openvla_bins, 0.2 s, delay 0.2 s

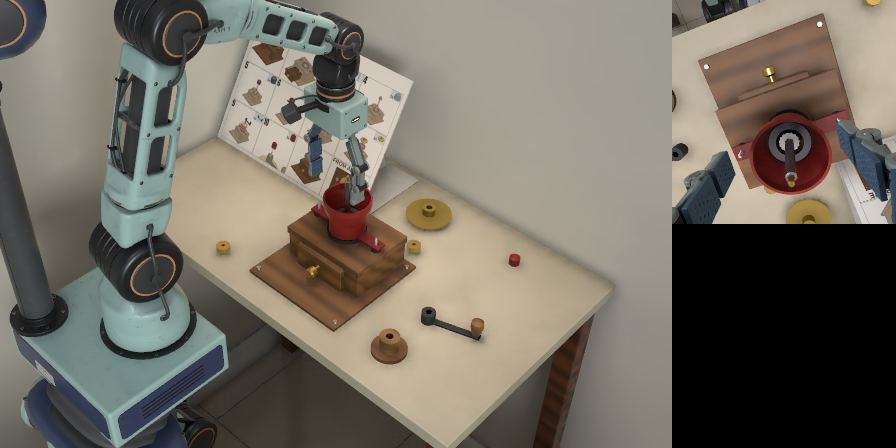R 0 -76 1656, 0 76 65, -67 -48 57, 96. Base. Camera 1240, 0 -75 -66

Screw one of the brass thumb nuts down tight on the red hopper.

98 148 129 127 139 136 78 128 128 128
